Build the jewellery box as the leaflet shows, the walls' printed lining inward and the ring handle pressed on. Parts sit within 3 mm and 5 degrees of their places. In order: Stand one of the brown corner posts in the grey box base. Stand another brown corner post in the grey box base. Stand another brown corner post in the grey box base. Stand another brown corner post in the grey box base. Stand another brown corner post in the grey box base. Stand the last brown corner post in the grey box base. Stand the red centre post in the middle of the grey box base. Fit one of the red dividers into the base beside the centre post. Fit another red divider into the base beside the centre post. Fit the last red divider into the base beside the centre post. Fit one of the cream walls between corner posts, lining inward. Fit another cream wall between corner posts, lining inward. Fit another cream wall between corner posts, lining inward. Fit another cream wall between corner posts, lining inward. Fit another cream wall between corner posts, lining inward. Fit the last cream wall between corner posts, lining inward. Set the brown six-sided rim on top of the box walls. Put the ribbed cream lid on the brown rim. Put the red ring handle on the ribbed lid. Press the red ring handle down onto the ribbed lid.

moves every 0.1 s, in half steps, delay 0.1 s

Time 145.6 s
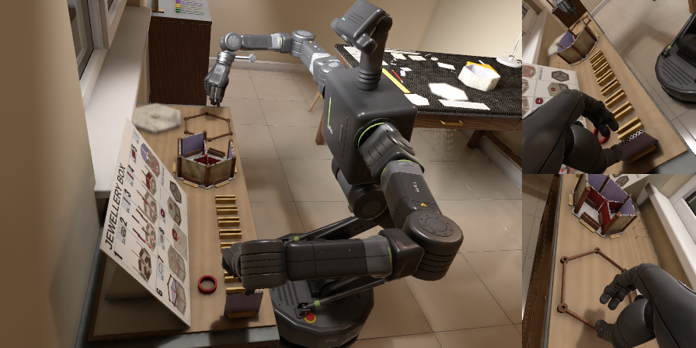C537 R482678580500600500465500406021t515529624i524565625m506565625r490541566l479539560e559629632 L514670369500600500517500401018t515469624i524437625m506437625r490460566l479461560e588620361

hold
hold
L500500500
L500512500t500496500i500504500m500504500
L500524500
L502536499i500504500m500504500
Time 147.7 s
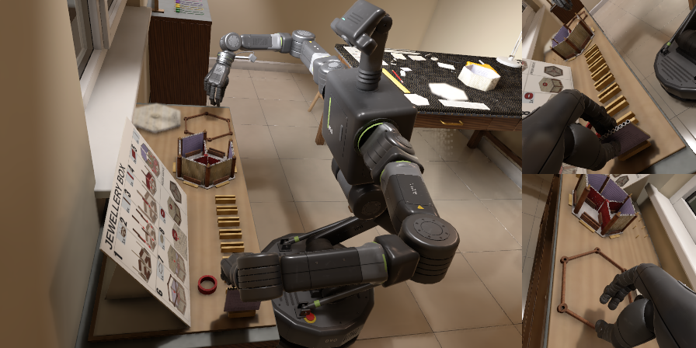C537 R482678580500600500465500406021t515529624i524565625m506565625r490541566l479539560e559629632 L514676369500600500517500401003t515463624i524446626m506445625r491460561l479460555e588622361

L486434598500510500500e482474505
L483438607501512498500r499499499
L482440611500512500500
L482442611500512500500
L482444609502512501500e458464516
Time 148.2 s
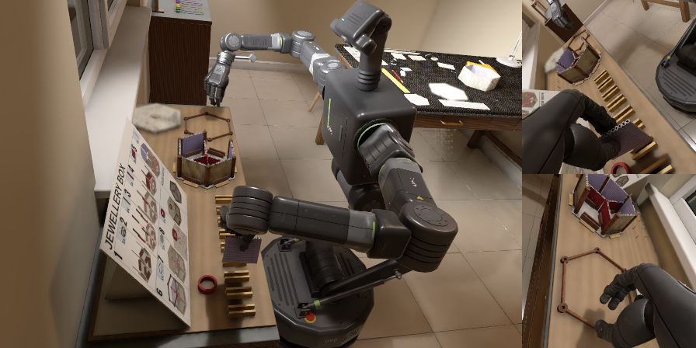C537 R482678580500600500465500406021t515529624i524565625m506565625r490541566l479539560e559629632 L510660392500600499507499400003t515463624i524446626m506445625r490459559l479459553e583616362

L481450613502512501500e451460520
L481460615500512500500e446460524
L482472619500512500500e441466527
L482482619502510501500e435466534
L482490619502510501500e434468538
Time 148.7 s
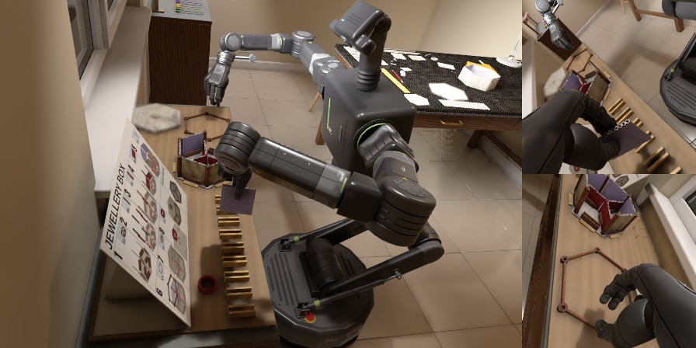C537 R482678580500600500465500406021t515529624i524565625m506565625r490541566l479539560e559629632 L505650420500600499497499400003t515463624i524446626m506445625r490458559l479459553e571607367

L481496621502512501500e428472544
L481498623502512501500e426472552
L481500623502512501500e423474560
L479498621501512502500e424480564
L481498621499512502500e425484571
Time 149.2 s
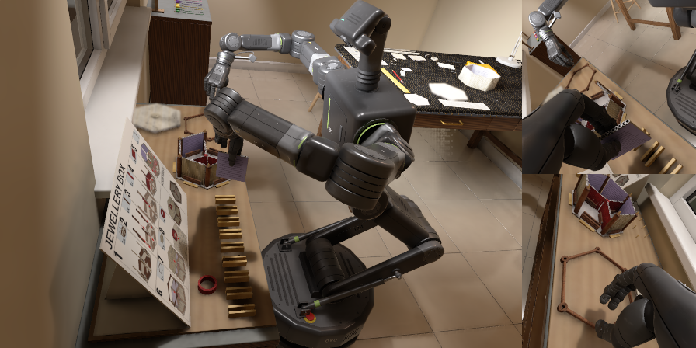C537 R482678580500600500465500406021t515529624i524565625m506565625r490541566l479539560e559629632 L500649451501600499487499401003t515463624i524446626m506445625r490458559l479459553e553599379

L482500619500510500500e422502574
L482500619502510501500e424508579
L479500621502512501500e431504587
L479496621501512502500e432506597
L481496621501512502500e435516600
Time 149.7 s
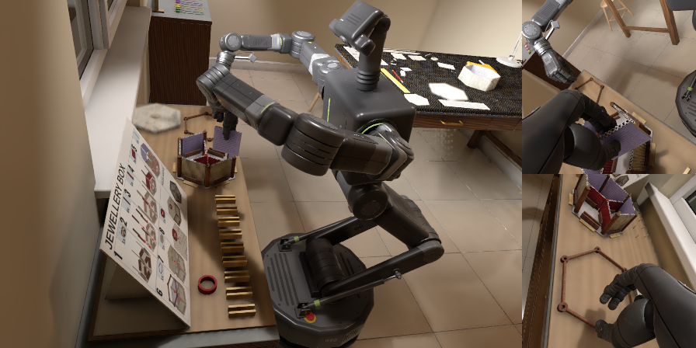C537 R482678580500600500465500406021t515529624i524565625m506565625r490541566l479539560e559629632 L495649481501600499477499403003t515463624i524446626m506445625r490458559l479459553e534598399

L481500621502510501500e440530604
L480504617500510500500e448534608
L482512611500510500500e457532611
L487530592500510500500e470530595
L491550562501506502500
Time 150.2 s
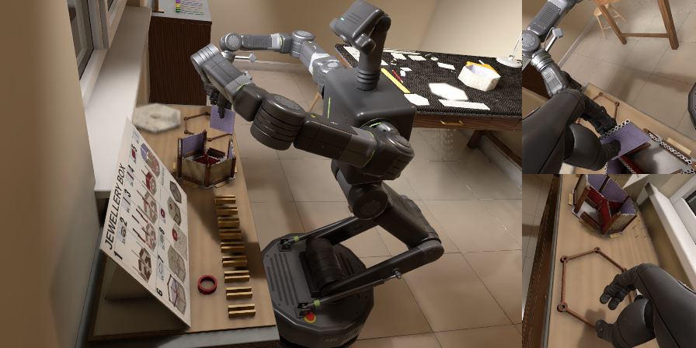C537 R482678580500600500465500406021t515529624i524565625m506565625r490541566l479539560e559629632 L490650511501600499468499405003t515463624i524446626m506445625r490458559l479459553e521604425

L498572529t500495499
L500582508
L501576498e491538502
L501564496e493530502
L504542499e495520503
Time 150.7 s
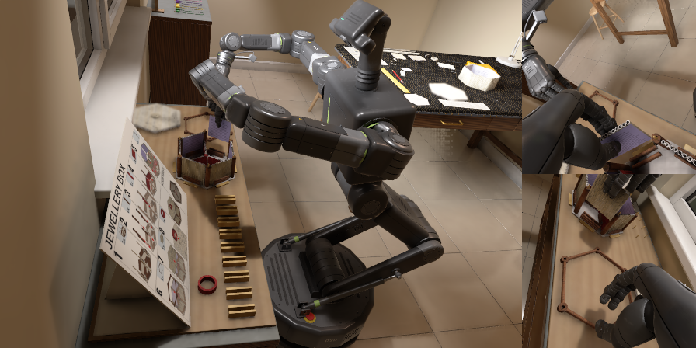C537 R482678580500600500465500406021t515529624i524565625m506565625r490541566l479539560e559629632 L488667520500600499466499406003t515463624i524446626m506445625r490458559l479459553e517614433

L504520499
hold
hold
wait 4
L501496496
hold
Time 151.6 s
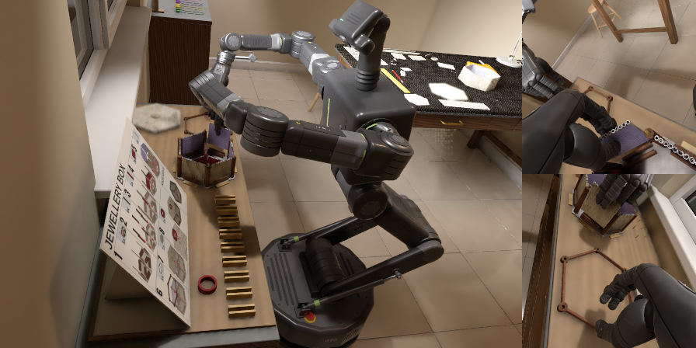C537 R482678580500600500465500406021t515529624i524565625m506565625r490541566l479539560e560629632 L488673520500600499466499406003t515463624i524446626m506445625r490458559l479459553e516616432

hold
L502498499
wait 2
L502500494502500499500
L501502490504498499500
L500504485505496497500
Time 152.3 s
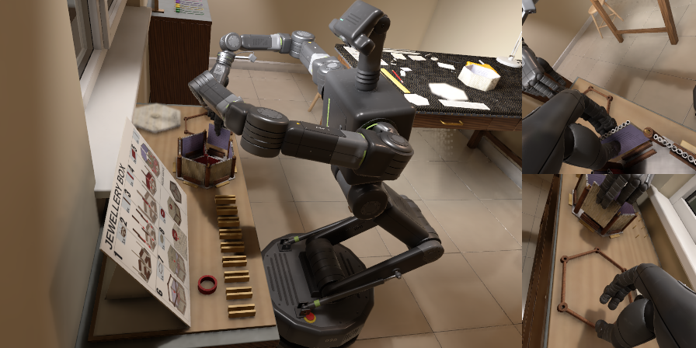C537 R482678580500600500465500406021t515529624i524565625m506565625r490541566l479539560e560629632 L488673519501600500466500406003t515463624i524446626m506445625r490458559l479459553e516616432

L499506487505494497500
L501506488
L499504487
L501504490
L500508494
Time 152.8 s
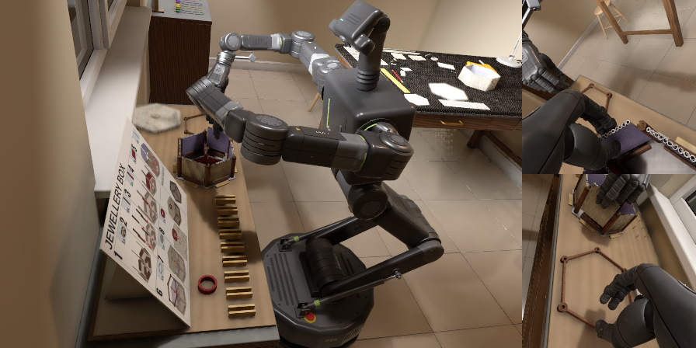C537 R482678580500600500465500406021t515529624i524565625m506565625r490541566l479539560e560629632 L487675516502600503469503405003t515463624i524446626m506445625r490458559l479459553e517619428

L501510498
L501510498
L502506499
hold
hold
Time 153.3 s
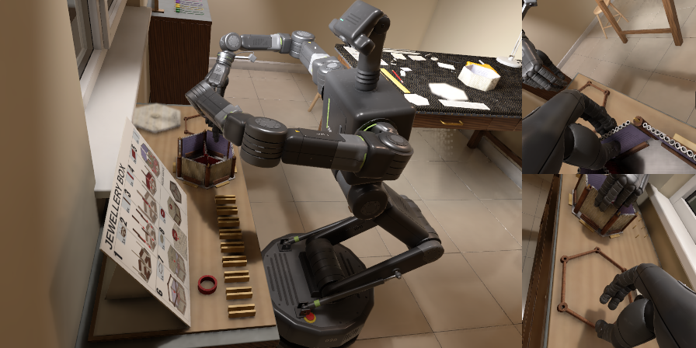C537 R482678580500600500465500406021t515529624i524565625m506565625r490541566l479539560e560629632 L487677516502600502468503405003t515463624i524446626m506445625r490458559l479459553e517620428

L502498499
hold
L502500499
L502506499
L502512499t501496499i500502499m500502499
L502512499t500499500i500501500m500501500
L502506499t500501500i500499500m500499500
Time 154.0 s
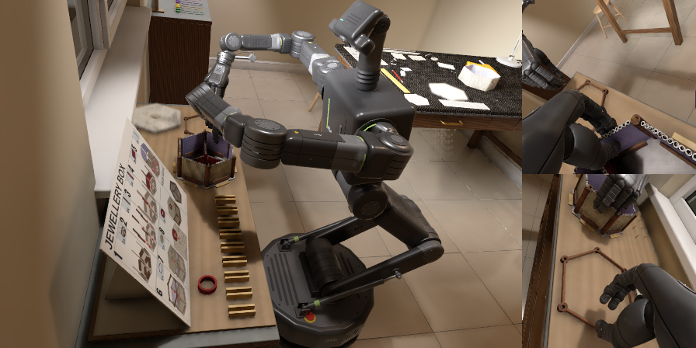C537 R482678580500600500465500406021t515529624i524565625m506565625r490541566l479539560e560629632 L487680516502600503468503405004t515464624i524446626m506445625r490458559l479459553e516622428

Lt500502500i500498500m500498500
Lt500502500i500498500m500497500
L502498499t500503500i500497500m500497500
Lt500506500i500491500m500493500r500500502l500500502
Lt500506500i500491500m500492500r500502503
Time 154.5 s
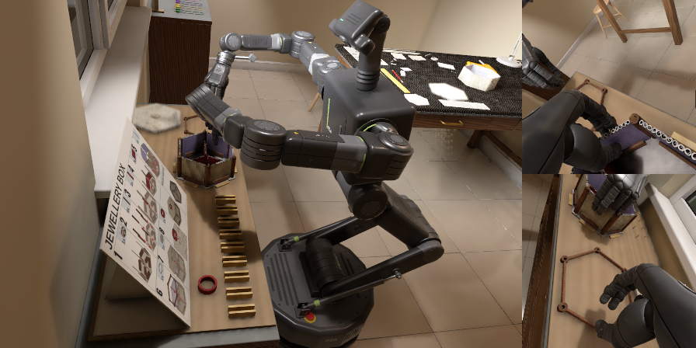C537 R482678580500600500465500406021t515529624i524565625m506565625r490541566l479539560e560629632 L487680516502600503468503405010t515467625i524443626m506441625r490458559l479459553e516622428

Lr500502504
Lr500502503l500500502
Lr500500502
Lr500500502
Ll500500502
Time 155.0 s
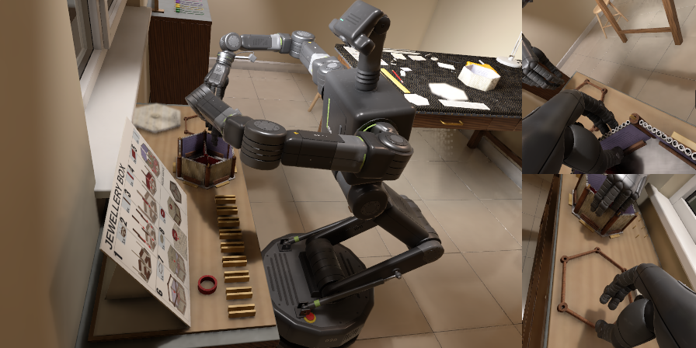C537 R482678580500600500465500406021t515529624i524565625m506565625r490541566l479539560e560629632 L487680516502600503468503405023t515472625i524434626m506434625r490461563l478459556e516622428

R502500499t500499500i500501500m500501500 L502494499t500498500i500502500m500503500r500499502l501502503
R502518499 L502478499t501495499i500504499m500502499e501484504
R502538499t500502500i500497500m500497500 L502454499t500499500i500501500m500501500e503472503
R502552499499500502500t500504500i500495500m500495500 L503428497502496501500r500500501e507456496
R502556499t500504500i500495500m500495500 L506414487500490500500i500499500
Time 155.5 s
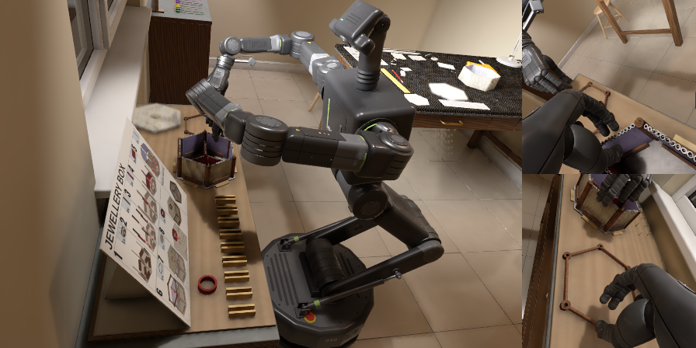C537 R482684580500600500465500406018t515530624i524563626m506563625r490541566l479539560e559630632 L487672516502600503469503405019t515470624i524436626m506436625r490460566l479461559e517617427

R502550499t500502500i500498500m500499500 L517436447500482500500
R501538496t501504499i500498499m500498499r500500499l500500499 L526470405498474499500e538462400
R501520496500500500500t500501500i500497500m500497500r500499500l500500501 L533492380498468499500e551468381
Rt500503500i500495500m500495500l500500501 L536496377498466499500e564470381
Rm500496500r500500501l500500501 L538498378498466499500e573476385
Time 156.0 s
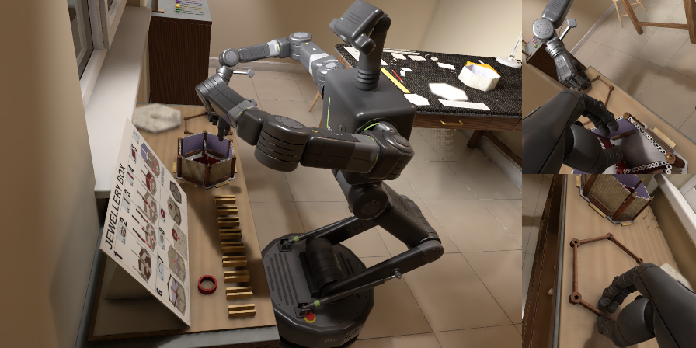C537 R482693580500600500465500406010t515534624i524559625m506559625r490540566l479539560e559631631 L492664498501600502488502401020t515471625i524436625m506436625r490460566l479461559e524609410

Rt500503500i500495500m500495500 L535498381498468499500e579482395
Rt500504500i500495500m500495500l500500499 L533496380498468501500e585488401
Ri500495500m500495500 L533498380498468499500e591494411
Rt500502499i499499499m500499499r500500499 L535498379498468499500e598500417
Rt501507497i499498498m499498498r500500498l501500499 L535498379498468499500e604506423
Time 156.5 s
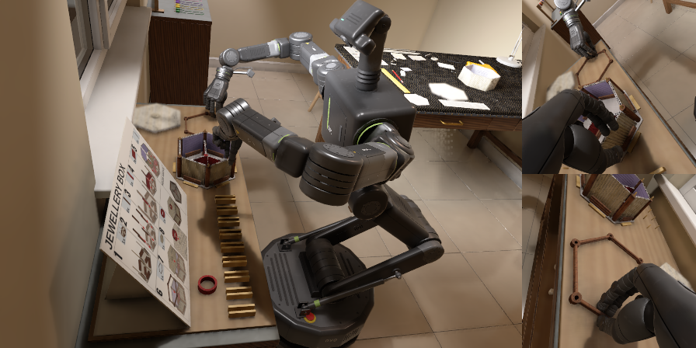C537 R482693580500600500465500406003t515535625i524553626m507553626r490540566l478539559e559631631 L501664465500600501519501402020t515471625i524436625m506436625r490460566l479461559e549605380

Rt501511496i499497498m499497497r500500497l501500497 L534498383498470499500e603514433
Ri499496498r500500497 L531498388498470499500e603520441
Rm500495498r500500497 L525498409498476499500
Ri499495498r500500497l501500497 L519498437498484499500
Rr500500497 L511500468498492499500
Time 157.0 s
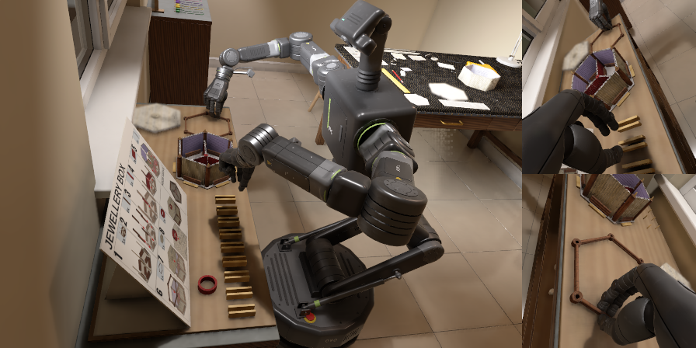C537 R482693580500600500465500406001t515537624i523554625m506553625r490540562l479539556e558631631 L507664442500600501540501408020t515471625i524436625m506436625r490460566l479461559e569609367

Rr500500497
Rr500500497l500500498 L501498498
hold
hold
R502480499r500501498l500501499
R502460499
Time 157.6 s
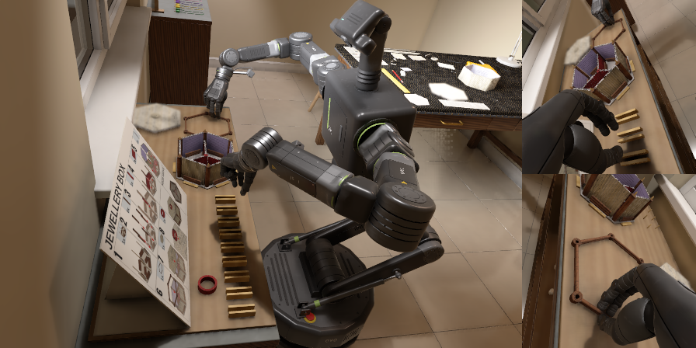C537 R482693580500600500465500406001t515537624i524553625m506553625r491540558l479539553e558631631 L507664440500600500542500409020t515471625i524436625m507436625r490460566l479461559e573610366

R502438499
R502424499i499496499r499501499l500501499
R502406494498500501500
R502394484496500501500
R505408452494500500500m499495497r500502499l500501499
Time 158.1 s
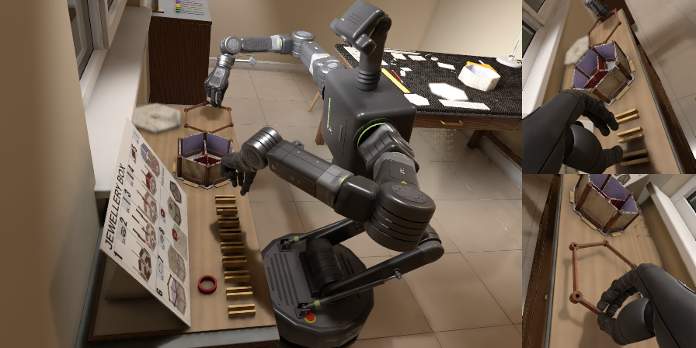C537 R482678580499600499465499406001t515537624i524554625m506554625r490541557l478541551e560629632 L507664440500600500542500409020t515471625i524436625m507436625r490460566l479461559e573610366

R508438417496500501500
R510468389495500503500
R510486380495500503500e454500487
R511496377e445498481
R512496379496500501500
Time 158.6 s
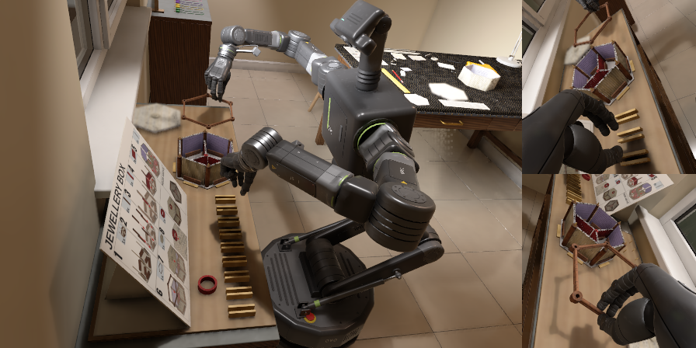C537 R484664557498600495465494407001t515537624i524554625m506553625r490543556l478542551e549629629 L507664439500600500542500409020t515471625i524436625m507436625r490460566l479461559e573610366

R512500379496500501500
R511500378493500502500
R510498382
R512496387495502503500e428498453
R510496410e439494456
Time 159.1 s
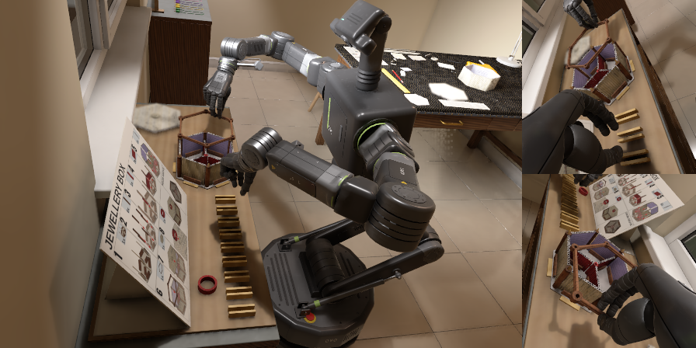C537 R485664527497600492465491407001t515537624i524554625m506553625r490543556l478542551e531630619 L507664439500600500542500409020t515471625i524436625m506436625r490460566l479461559e573610366

R509498436496500501500e459496468
R505498468
hold
R502498501
hold
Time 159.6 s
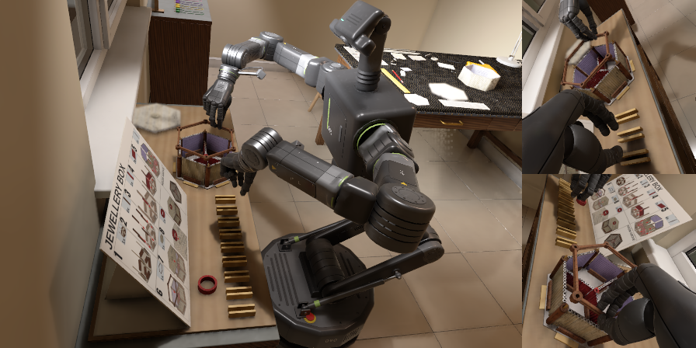C537 R487664516496599490465489407001t515537624i524554625m506553625r490543556l478542551e526630614 L507664439500600500542500409020t515471625i524436625m507436625r490460566l479461559e573610366

hold
hold
hold
R501498502
Rt500509497i499494498
R501498502
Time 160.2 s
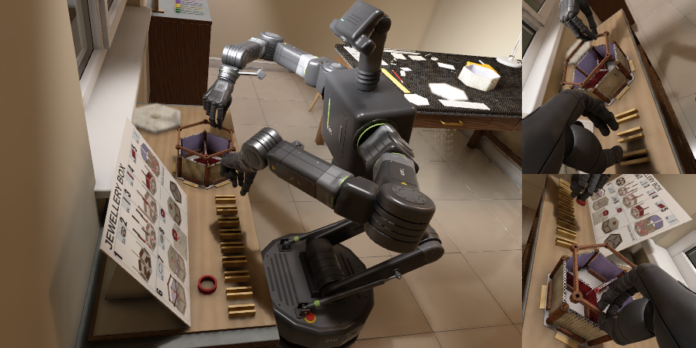C537 R487664516496599489465489407001t515537624i524554625m506553625r490543556l478542551e526630615 L507664439500600500542500409020t515471625i524436625m507436625r490460566l479461559e573610366

hold
hold
hold
R502502501
R502506501
R502510499498502499500
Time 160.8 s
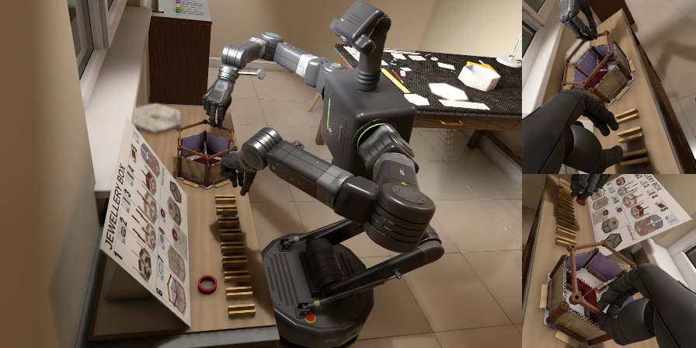C537 R486665516496599489465489407001t515537623i524553625m506554625r490543556l478542551e526630615 L507664439500600500542500409020t515471625i524436625m507436625r490460566l479461559e573610366

R504510499496502499500
R504510499
R504510501498500499500
R502510501
R502512501
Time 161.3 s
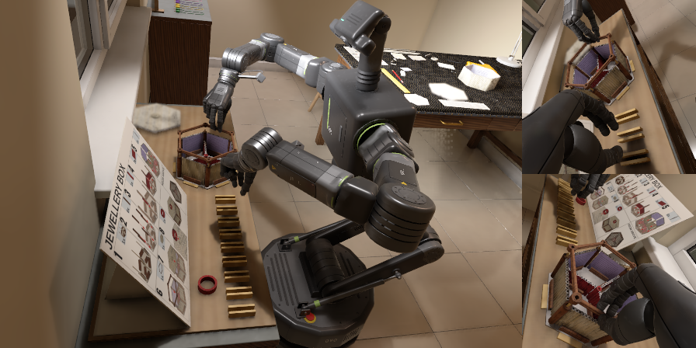C537 R487667516497599488464487408001t515537623i524553625m506554625r490543556l478542551e527631615 L507664439500600500542500409020t515471625i524436625m507436625r490460566l479461559e573610366

R502512501
R502512501
R502510501
R502510501
R502508501
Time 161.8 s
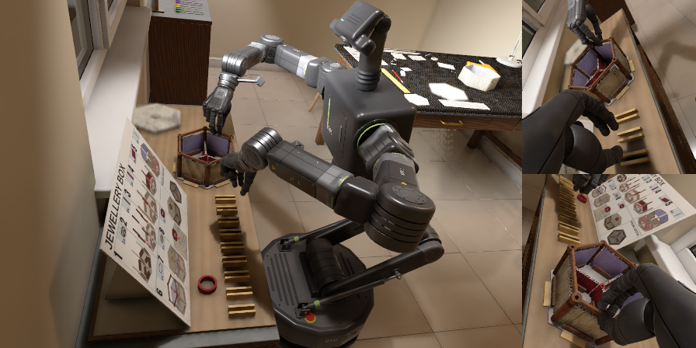C537 R487671516497599488464487408001t515537623i524553625m506554625r490543556l478542551e527633616 L507664439500600500542500409020t515471625i524436625m507436625r490460566l479461559e573610366

R502506501
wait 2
Rt501507498i498496498m500496498
Rt500503499i499498499m500499499
Rt500499500i500501500m500501500
Rt500499500i501501500m500501500
Rt500498500i501502500m500502500
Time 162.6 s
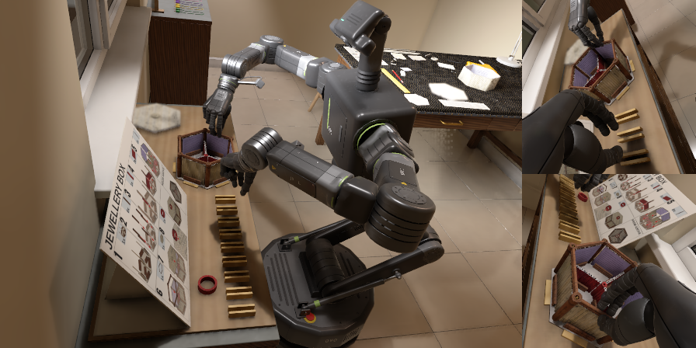C537 R487672516497599487464487408004t515536624i524554625m506555625r490543556l478542551e527633616 L507664439500600500542500409020t515471625i524436625m507436625r490460566l479461559e573610366

Rt500498500i500502500m500502500
Rt500495500i500506500m500506500r500500501l500500501
Rt500492500i500510500m500509500r500498504l500498504
Rt500494500i500509500m500508500r500499504l501497504
Rr500498507l500499504
R500496500l500500502
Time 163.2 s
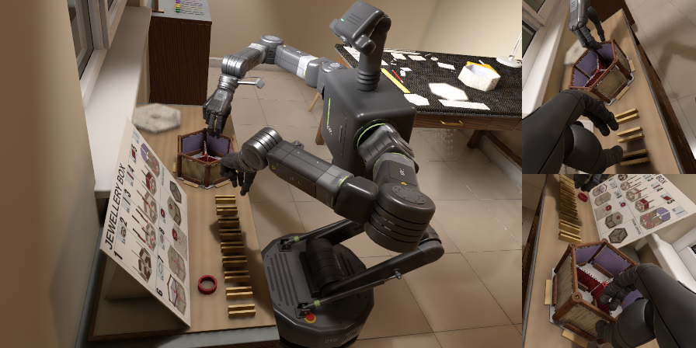C537 R487672516497599487464487408022t514528624i524565625m506565625r490541560l478539555e527633616 L507664439500600500542500409020t515471625i524436625m507436625r490460566l479461559e573610366

R500480500r500500504l500500502
R499460504t501498501i499502500m500503500r500500502
R480454521500512500500t501496501i499504500m500505500r500500502l501500502
R457460544502524499500
R434474565503534497500l500500502
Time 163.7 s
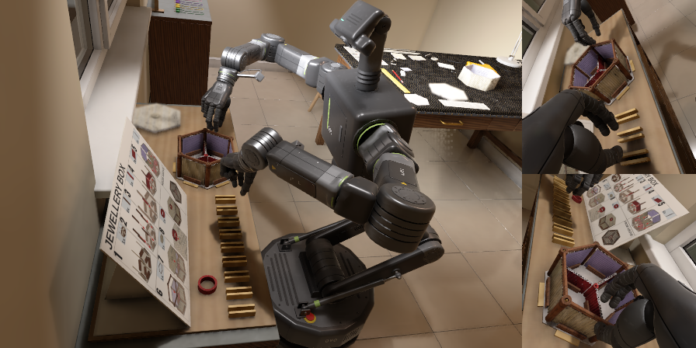C537 R484666518497599488459487410028t515525624i523568625m506569625r490540565l478540557e527631616 L507664439500600500542500409020t515471625i524436625m506436625r490460566l479461559e573610366

R424488574503540497500t500499500
R419498577503542497500e514490510
R418498579505542497500l501500501
R418498579505542497500
R421500578505542497500
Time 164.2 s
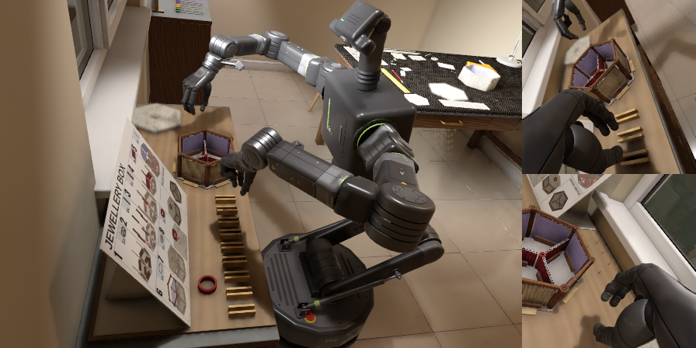C537 R465664537496600492431492428031t515524625i523570625m506570625r490540566l479539559e531629619 L507664439500600500542500409020t515471625i524436625m506436625r490460566l479461559e573610366

R419506577505542497500
R424512572505542497500
R429524570505542495500
R433536564505542497500
R436552559505542497500e481506485
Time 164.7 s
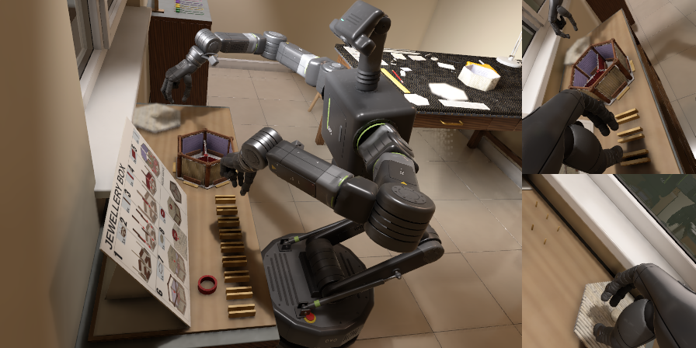C537 R444669557499600497408498460031t515524625i523570625m506570625r490540566l479539559e528630617 L507664439500600500542500409020t515471625i524436625m507436625r490460566l479461559e573610366

R444560553505540497500
R458554540504532499500
R472542527502522499500
R484522512502512501500
hold
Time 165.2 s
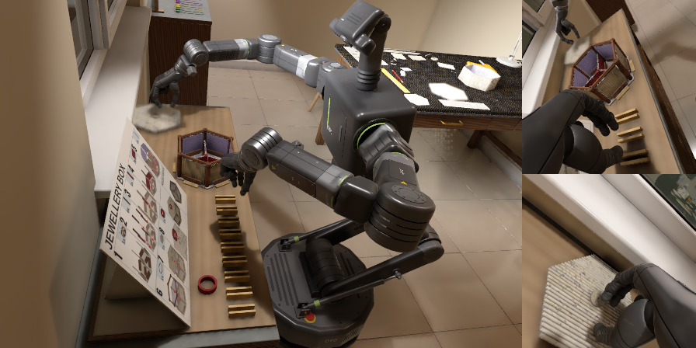C537 R434681567501600499401500483031t515524625i523570625m506570625r490540566l479539559e525632613 L507664439500600500542500409020t515471625i524436625m506436625r490460566l479461559e573610366

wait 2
R502498501
R502498501
Rt500497500i500505501m500497499
Rt499486502i498516503m499484488
Rt500474501i496527501m499477472
